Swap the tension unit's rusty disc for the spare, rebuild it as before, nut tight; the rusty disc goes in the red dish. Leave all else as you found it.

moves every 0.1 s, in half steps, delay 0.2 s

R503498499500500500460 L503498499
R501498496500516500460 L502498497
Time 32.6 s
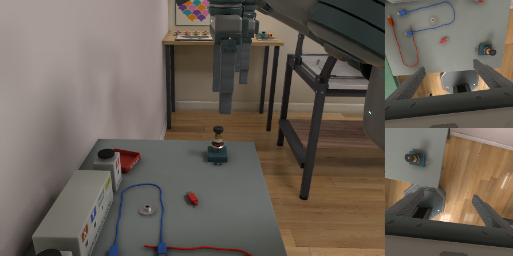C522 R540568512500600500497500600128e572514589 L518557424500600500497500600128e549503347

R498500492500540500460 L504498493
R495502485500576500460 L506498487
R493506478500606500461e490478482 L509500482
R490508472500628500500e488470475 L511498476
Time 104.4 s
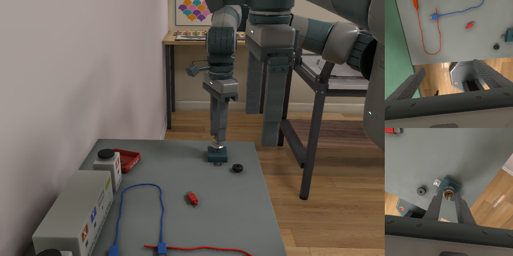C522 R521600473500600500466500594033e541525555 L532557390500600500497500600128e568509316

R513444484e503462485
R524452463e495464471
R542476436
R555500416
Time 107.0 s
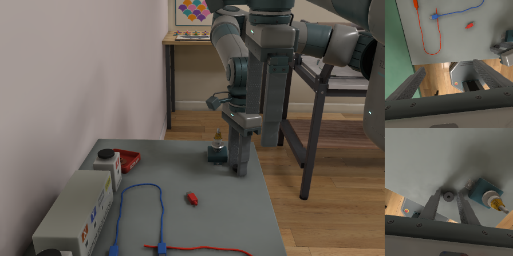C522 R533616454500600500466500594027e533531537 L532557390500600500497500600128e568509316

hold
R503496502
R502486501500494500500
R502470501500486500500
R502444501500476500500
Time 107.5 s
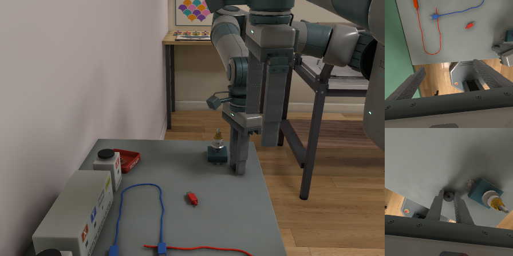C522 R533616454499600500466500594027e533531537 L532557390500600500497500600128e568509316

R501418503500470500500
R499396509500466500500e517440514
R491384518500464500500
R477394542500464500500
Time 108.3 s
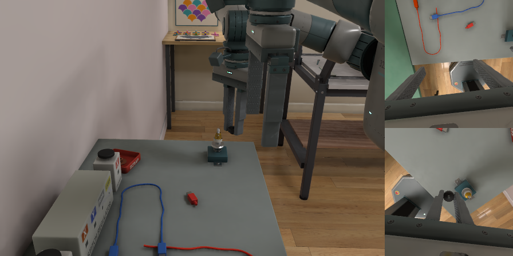C522 R527588463500600500434500575027e539518548 L532557389500600500497500600128e568509316

R474522547502476501500e510522535
R489526524502486501500
R496520509
R502510501
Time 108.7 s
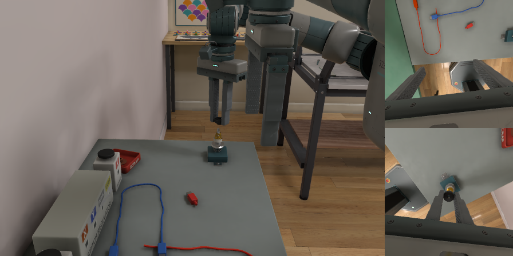C522 R521590473500600500423501564027e542521556 L531557390500600500497500600128e568509316

hold
R503500499
hold
hold
R502502501
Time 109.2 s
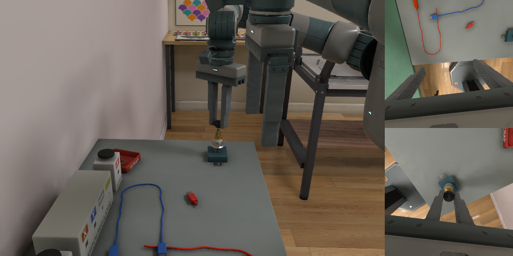C522 R521592473500600500423500563027e542522556 L532557390500600500497500600128e568509316

R502506501
R502510501
R502514501
R503516499
R503516499500506500500
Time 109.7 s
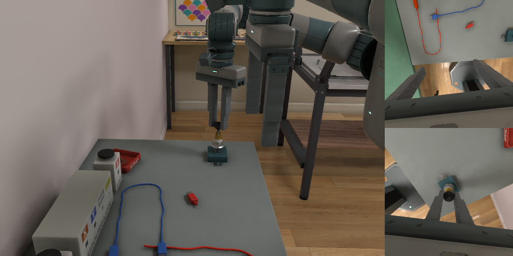C522 R521594473500600500423500563027e542523556 L532557390500600500497500600128e568509316

R502512501500544500500
R502506501500586500500e501490496
R502504501500620500500
R502504501500632500500
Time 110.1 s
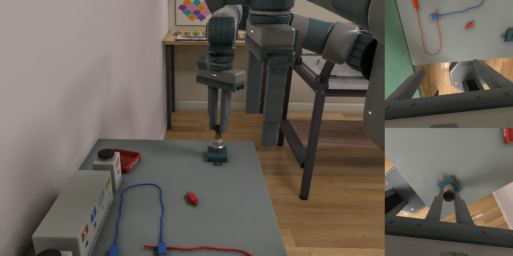C522 R521595473500600500437500578027e541524556 L532557390500600500497500600128e568509316

R502504501500634500500e503480495
R502504501500636500500
R502504501500636500500
R502504501500636500500
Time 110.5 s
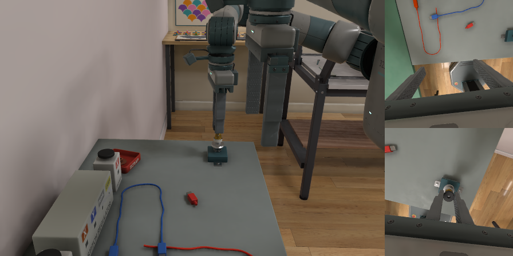C522 R521595473500600500510500600027e542519555 L532557390500600500497500600128e568509316

R502504501500636500500e503480492
R503504499500636500500
R503504499500636500500
R503506499500636500500e504476491
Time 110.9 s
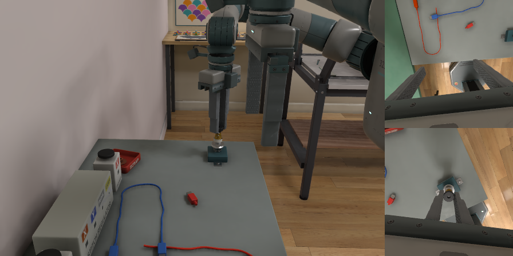C522 R521595473500600500578500562027e543516555 L532557390500600500497500600128e568509316

R503506499500636500500
R503506499500636500500
R503506499500636500500e503478488
R501506498500636500500
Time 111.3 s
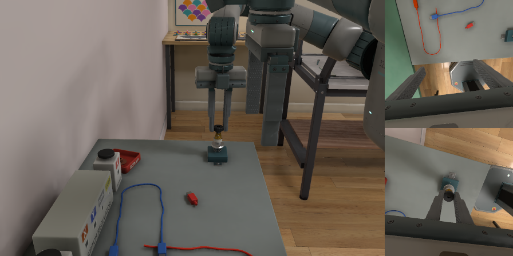C522 R521595474500600500599500487027e544511554 L532557390500600500497500600128e568509316

R501506498500636500500e505472484
R501506498500636500500
R501506498500636500500
R501506498500636500500e506470483
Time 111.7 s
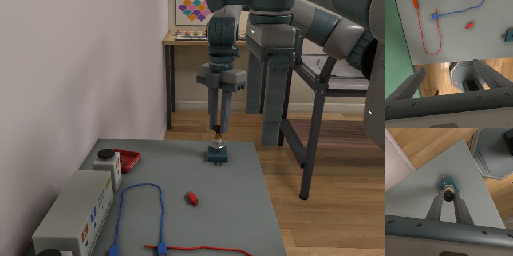C522 R521596473500600500560500420027e546506552 L532557390500600500497500600128e568509316

R500506500500634500500
R500506500500634500500
R500506500500636500500e507466478
R500506500500636500500
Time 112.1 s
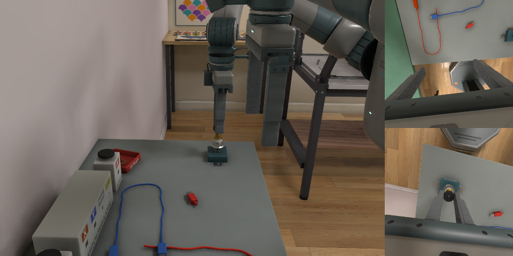C522 R521596473500600500486500401027e547500549 L532557390500600500497500600128e568509316

R500506500500636500500
R500506500500636500500e511462472
R500506500500636500500
R500506500500628500500
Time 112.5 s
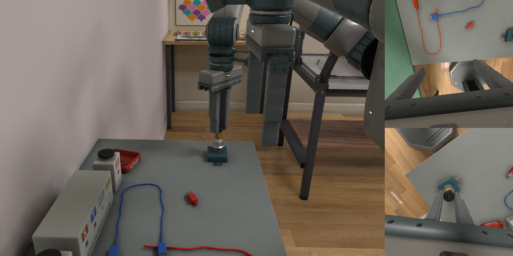C522 R521596473500600500419500441027e550494546 L532557390500600500497500600128e568509316

R500506500500592500500
hold
hold
hold
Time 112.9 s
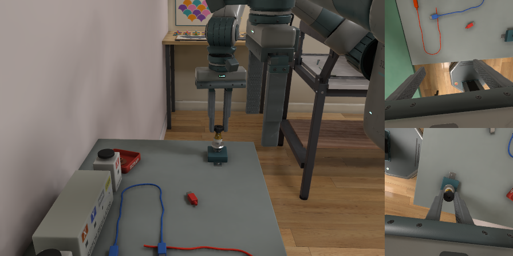C522 R521596473500600500400500496027e552488542 L532557390500600500497500600128e568509316

hold
R502506501500454500510
R502506501498408499500
R502502501498372499500e481546528
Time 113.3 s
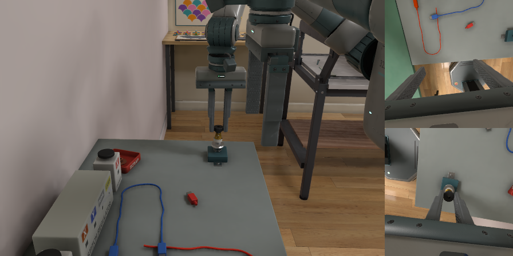C522 R521596473500600500400500493037e551488542 L532557390500600500497500600128e568509316

R502498501497362501500
R503496502499360502500
R503498502499360502500
R502498501500360500500e484542518
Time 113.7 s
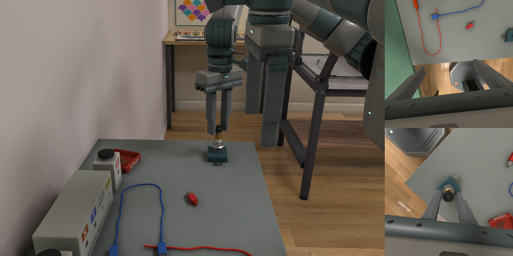C522 R521596473500600500434500424037e549496547 L532557390500600500497500600128e568509316

R502498501500360500500
R502498501500358500500
R502498501499358502500e488538514
R502498501500358500500
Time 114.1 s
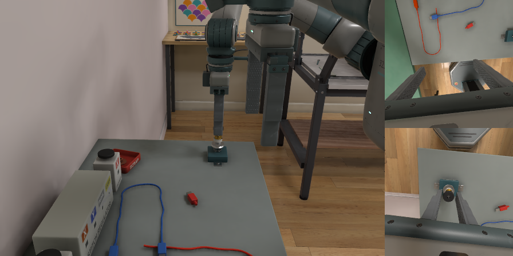C522 R521596473500600500512500401037e546503550 L531557390500600500497500600128e568509316

R502498501500360500500
R502500501500360500500e489534510
R502498501498360499500
R502498501500360500500
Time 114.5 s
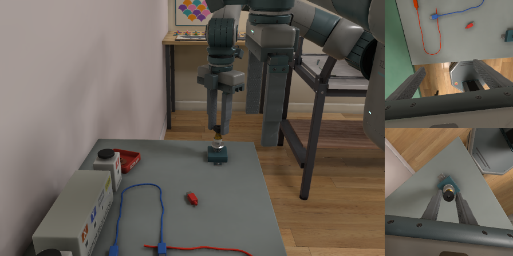C522 R521596473500600501582500442037e545509552 L532557390500600500497500600128e568509316

R502498501500360500500e491532506
R502500501500358500500
R503498499498358499500e492530505
R503498499500358500500
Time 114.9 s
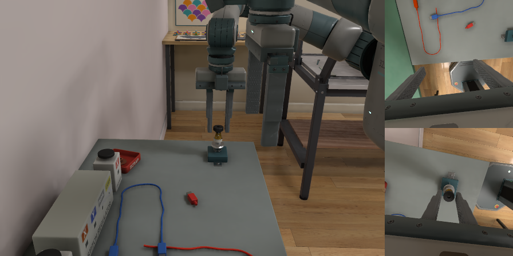C522 R521596473500600501598500522037e543514554 L532557390500600500497500600128e568509316

R502498501500360500500e494524506
R502498501500360500500
R502498501500360500500
R502498501500360500500e493526503
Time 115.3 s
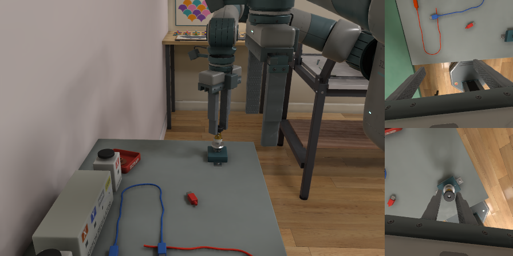C522 R521596473500600500549500587037e542518555 L532557390500600500497500600128e568509316

R502500501500358500500
R502498501500358500500
R503498499500358500500e494524501
R502498501500360500500
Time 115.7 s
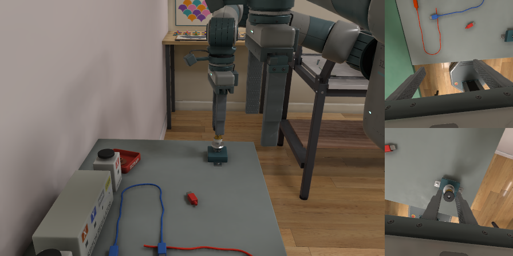C522 R521596473500600500468500595037e541523556 L532557390500600500497500600128e568509316

R502498501500368500500
R502498501500406500500e497514501
R502498501500450500500
hold
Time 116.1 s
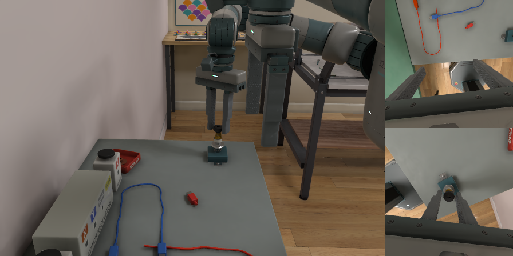C522 R521596473500600500412500547037e541526556 L532557390500600500497500600128e568509316

R503498499
hold
R503498499500508500480
R502498501500546500500
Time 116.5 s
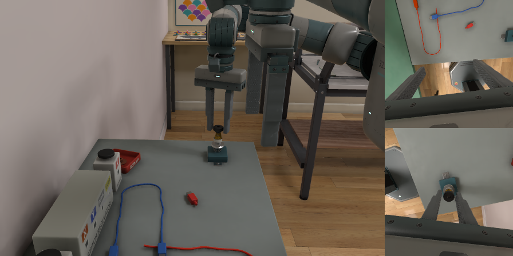C522 R521596473500600500408500540037e541526556 L532557390500600500497500600128e568509316

R502498501500592500500
R502498501500626500500e503484499
R502498501500638500500
R502498501500640500500e505472496
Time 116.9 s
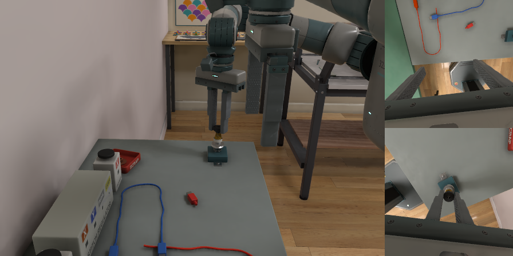C522 R521596473500600500433500574027e541525556 L531557390500600500497500600128e568509316

R503498499500640500500
R503498499500640500500
R503498499502642501500
R503498499502642501500e503476492
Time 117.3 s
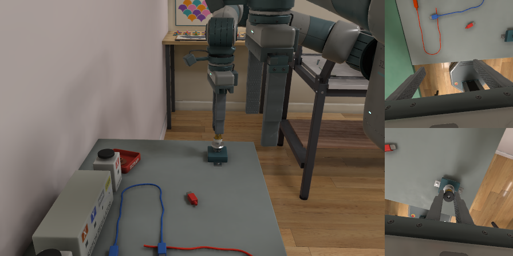C522 R521596473500600500509500600027e542520555 L532557390500600500497500600128e568509316

R503498499502642501500
R503498499502640501500e503472488
R503498499500640500500
R503498499501640498500e505472489
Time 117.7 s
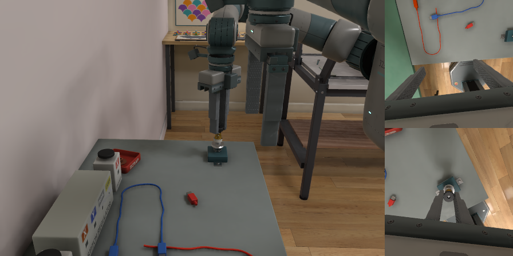C522 R521596473500600500580500560027e543516555 L532557390500600500497500600128e568509316

R503498499501642498500
R501498498501642498500
R501498498501642498500e504470486
R501498498500640500500
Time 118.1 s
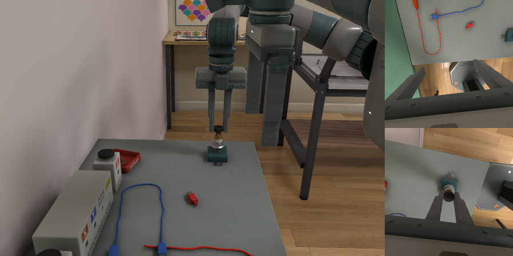C522 R521596474500600500598500481027e544511553 L532557390500600500497500600128e568509316

R501498498500640500500
R501498498500640500500e507470486
R501498498500642500500
R501496498500642500500
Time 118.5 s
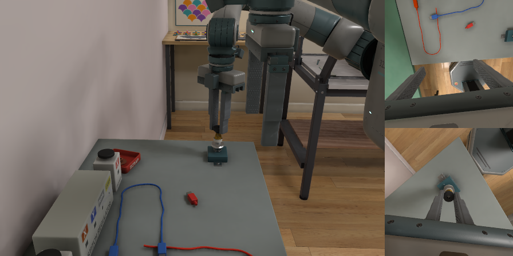C522 R521596473500600500552500414027e546506551 L532557390500600500497500600128e568509316

R501496498500642500500e509464482
R500496500500640500500
R500496500500640500500e513458477
R500496500500640500500
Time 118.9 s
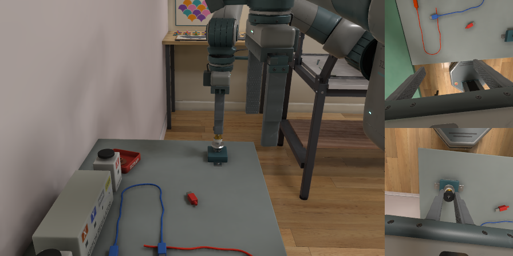C522 R521596473500600500471500404027e547499549 L532557390500600500497500600128e568509316

R500496500500642500500
R500496500500642500500e514456471
R500496500500634500500
R500496500500594500500
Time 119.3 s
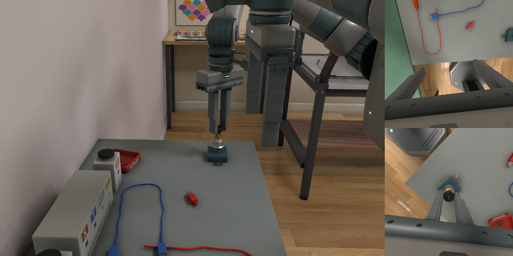C522 R521596473500600500410500457027e550492545 L532557390500600500497500600128e568509316

R502496501500550500500
hold
hold
hold
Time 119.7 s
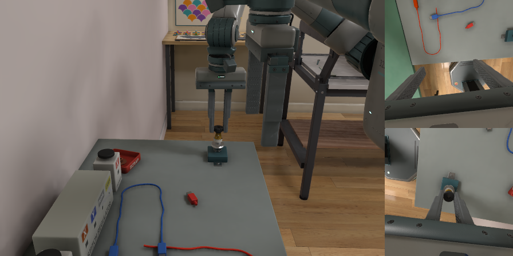C522 R521596473500600500400500498027e552488542 L531557390500600500497500600128e568509316

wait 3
R502494501
hold
hold
R502494501500454500510
R502494501500408500500
R503496502500370500500
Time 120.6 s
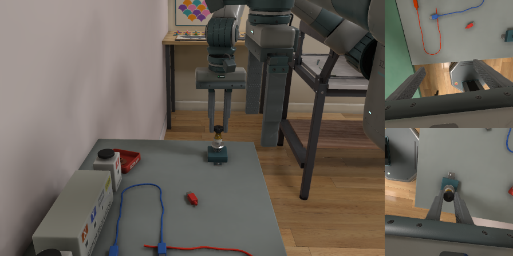C522 R521596473500600500400500493037e552488542 L532557390500600500497500600128e568509316

R502500504500360500500e481550526
R502500501500358500500
R502500501500360500500
R503500499498360499500e484544518
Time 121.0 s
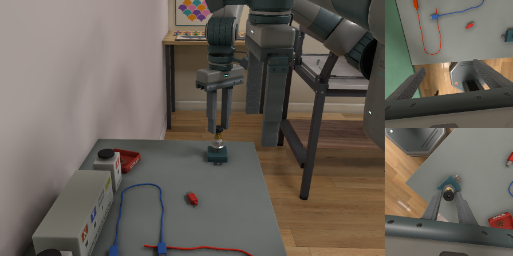C522 R521595473500600500435500424037e549496547 L531557390500600500497500600128e568509316

R502500501498360499500
R502498501500358500500
R503498502500360500500
R503498502500360500500e488536511
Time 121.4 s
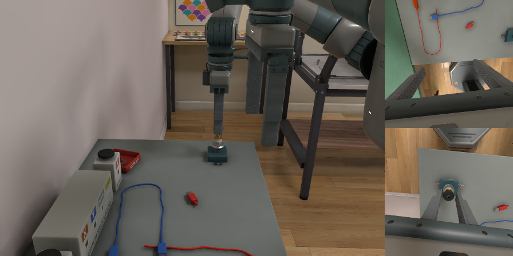C522 R521596473501600500512500401037e546503550 L532557390500600500497500600128e568509316

R502498501500360500500
R502500501500358500500
R503500499498358499500e490534508
R502500501498358499500
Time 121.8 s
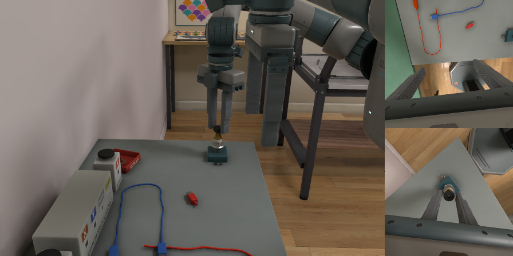C522 R521595473500600501582500442037e545509552 L532557390500600500497500600128e568509316

R502498501498360499500
R502498501500360500500e493528507
R502498501500360500500
R502498501499358502500
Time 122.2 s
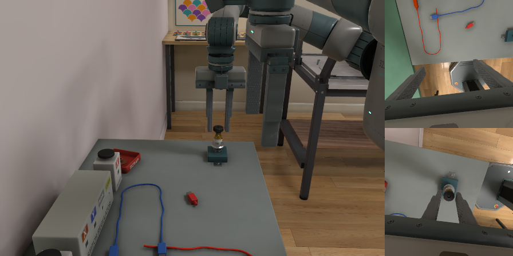C522 R521596473500600500598500522037e543514554 L532557390500600500497500600128e568509316

R502498501500358500500e492528505
R502498501500360500500
R502498501500360500500
R503500499500360500500e493528503
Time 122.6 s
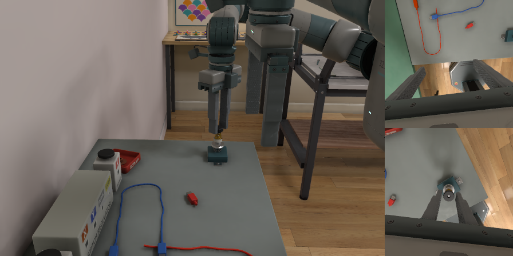C522 R521595473500600500549500587037e542518555 L532557390500600500497500600128e568509316

R503500499500358500500
R502498501500358500500e496520499
R502498501500360500500
R502498501500360500500
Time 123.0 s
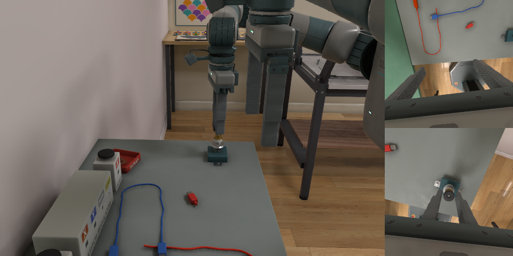C522 R521596473500600500468500595037e542523556 L532557390500600500497500600128e568509316

R503498499500368500500e494522501
R502500501500404500500
hold
hold
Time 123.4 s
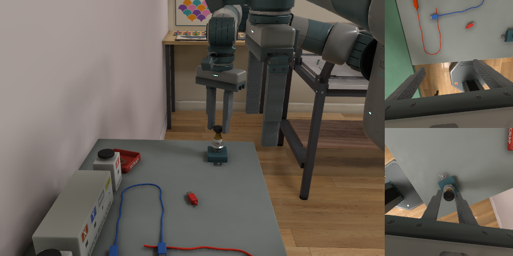C522 R521595473500600500412500547037e541526556 L531557390500600500497500600128e568509316

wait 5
R503500499
hold
hold
R502498501500546500480
R502498501500592500500e501490498
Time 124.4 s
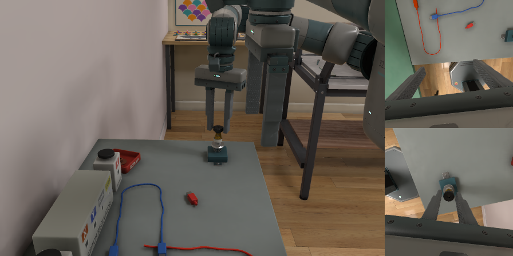C522 R521596473500600500409500541037e541527556 L532557390500600500497500600128e568509316

R502498501500630500500
R502498501500638500500e503476495
R502498501500640500500
R503498499500640500500
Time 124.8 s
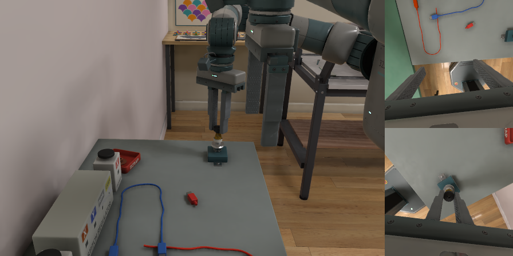C522 R521596473500600500441500581027e541524556 L532557390500600500497500600128e568509316

R503498499500642500500e503478492
R503498499500642500500
R503498499500642500500
R503498499500640500500e504476493
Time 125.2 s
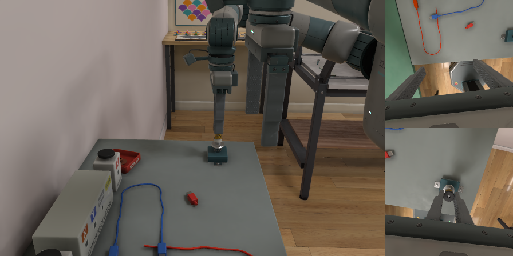C522 R521596473500600500520500598027e542520555 L531557390500600500497500600128e568509316

R503498499500640500500
R503498499500640500500
R503498499500642500500e504474491
R503498499500642500500
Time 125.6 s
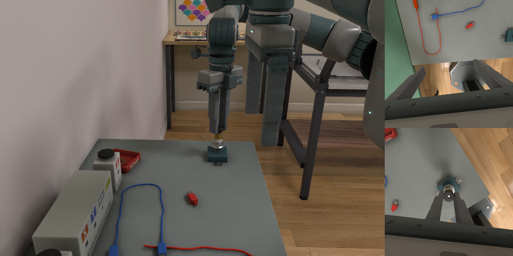C522 R521596473500600500586500551027e543516554 L532557390500600500497500600128e568509316

R503498499500642500500
R503498499500640500500e507472490
R501498498500640500500
R501496498500640500500
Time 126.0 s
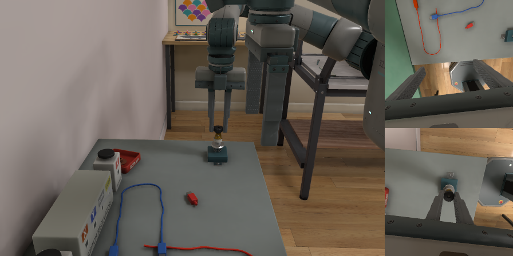C522 R521596473500600500596500470027e544511553 L532557390500600500497500600128e568509316

R501496498500642500500e507468486
R501496498502642501500
R501496498502642501500
R500496500502640501500e509462479
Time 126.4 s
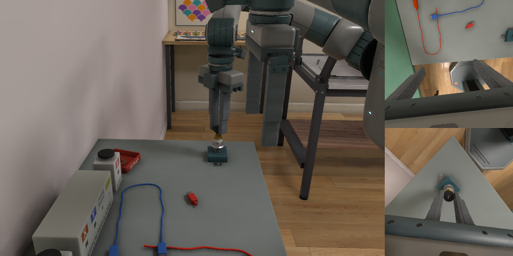C522 R521596473501600500542499409027e546505552 L532557390500600500497500600128e568509316

R500496500503640499500
R502496501501640498500
R502496501501642498500e510462473
R502496501501642498500
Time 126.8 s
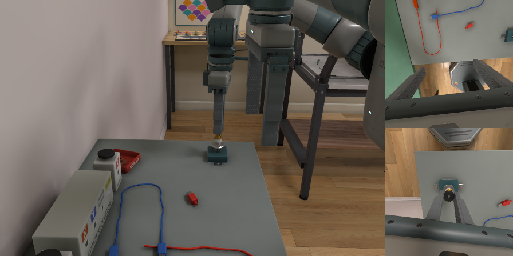C522 R521596473500600499461499408027e548499549 L532557390500600500497500600128e568509316

R502496501501642498500
R502496501501634498500
R502496501501594498500e509470472
R502496501501550498500
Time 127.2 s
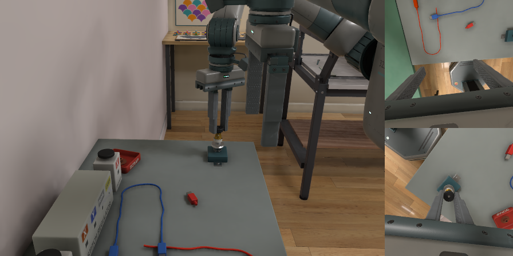C522 R521596473499600499406499467027e551491545 L532557390500600500497500600128e568509316

hold
hold
hold
R502496501501452498510
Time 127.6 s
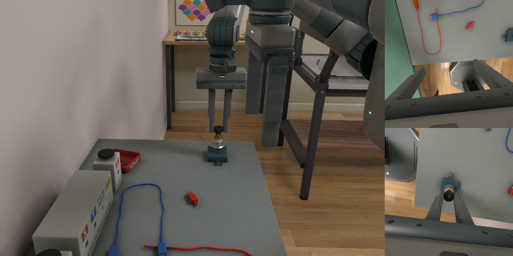C522 R521596473499600500400499498027e552489543 L532557390500600500497500600128e568509316

R502496501501406498500
R502496501499370497500
R503500502498362499500
R503500502500360500500e483546522
